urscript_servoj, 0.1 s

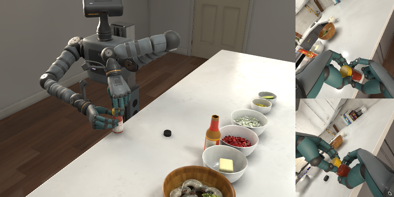R joints 67 -2 -86 81 -132 8 -77, 373 315 59, -44 88 -17, 89 45 1, 35, tips 15 20 124, 24 71 125, 6 71 125, -10 43 56, -22 42 51. L joints -13 123 27 128 86 -89 107, 371 316 99, 0 0 -100, -55 -83 0, 31, tips 16 -25 124, 23 -69 125, 6 -71 125, -10 -40 63, -21 -39 57. Torso joints 662. Camera 1147 967 684, -74 -48 -47, -54 84 0
servoj([1.1717, -0.0270, -1.5092, 1.4156, -2.3076, 0.1460, -1.3477]) # right
rq_move(161) # right
set_thumb([0.015, 0.020, 0.124]) # right
set_index([0.024, 0.071, 0.125]) # right
set_middle([0.006, 0.071, 0.125]) # right
set_ring([-0.010, 0.043, 0.056]) # right
set_little([-0.022, 0.042, 0.051]) # right
servoj([-0.2258, 2.1415, 0.4709, 2.2422, 1.4989, -1.5533, 1.8741]) # left
rq_move(173) # left
set_thumb([0.016, -0.025, 0.124]) # left
set_index([0.023, -0.069, 0.125]) # left
set_middle([0.006, -0.071, 0.125]) # left
set_ring([-0.010, -0.040, 0.063]) # left
set_little([-0.021, -0.039, 0.057]) # left
set_torso([0.662])

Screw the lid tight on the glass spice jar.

servoj([1.1697, -0.0279, -1.5084, 1.4158, -2.3095, 0.1471, -1.3487]) # right
rq_move(200) # right
set_thumb([0.018, 0.054, 0.113]) # right
set_index([0.022, 0.054, 0.120]) # right
set_middle([0.006, 0.055, 0.119]) # right
servoj([-0.1494, 2.0364, 0.4368, 2.2767, 1.4411, -1.5195, 1.6827]) # left
rq_move(212) # left
set_thumb([0.019, -0.055, 0.113]) # left
set_index([0.021, -0.054, 0.121]) # left
set_middle([0.006, -0.055, 0.119]) # left
set_ring([-0.010, -0.040, 0.061]) # left
set_little([-0.020, -0.039, 0.055]) # left
